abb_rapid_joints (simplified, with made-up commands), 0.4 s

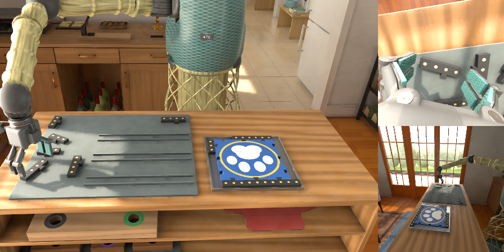R joints 101 53 57 71 -75 -70 -58, 856 -551 42, 0 0 -100, -95 33 0, 107. Torso joints 682. Base. Camera 1680 -42 725, -85 -2 -53, -3 100 2
MoveAbsJ [101.4,53.2,57.3,70.9,-75.1,-70.0,-57.8], v10, fine, tool0;
g_MoveTo 107.3;
Set_torso [682.1];
Set_base [0.0,0.0,0.0];

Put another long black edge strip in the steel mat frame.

MoveAbsJ [100.2,53.2,58.1,70.7,-75.6,-69.7,-57.8], v30, fine, tool0;
